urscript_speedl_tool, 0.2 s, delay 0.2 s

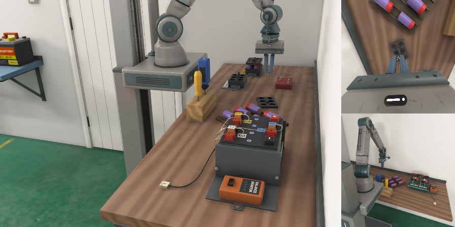R 387 415 1355, 1 100 0, -93 1 36, 9. Base. Camera 583, -2 40 92, 100 6 0

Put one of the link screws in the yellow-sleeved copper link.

speedl(in_tool([0.244, 0.031, -0.016, 0.00, 0.00, 0.00]), a=5)
rq_move(255)
set_base([0.000, 0.000, 0.00])
